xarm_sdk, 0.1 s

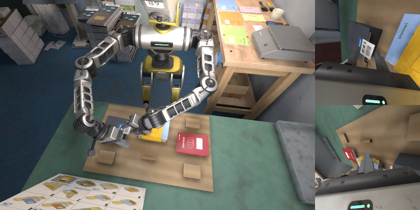R 609 -117 128, 5 64 -77, -6 -77 -64, 0. L 515 -132 96, -8 -70 -71, 8 70 -71, 43. Base. Camera 847 43 790, -58 -5 -81, -9 100 0
right.set_servo_cartesian([609.1, -116.6, 127.6, -140.2, 0.2, -4.5])
right.set_gripper_position(0)
left.set_servo_cartesian([514.6, -132.2, 96.3, -135.1, 0.0, 173.2])
left.set_gripper_position(336)
base.move(0.0, 0.0, 0.0)

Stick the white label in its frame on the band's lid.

right.set_servo_cartesian([609.2, -116.5, 127.5, -140.2, 0.2, -4.5])
left.set_servo_cartesian([514.6, -132.2, 95.8, -135.1, 0.0, 173.2])
left.set_gripper_position(27)
base.move(-0.1, 0.0, 0.0)
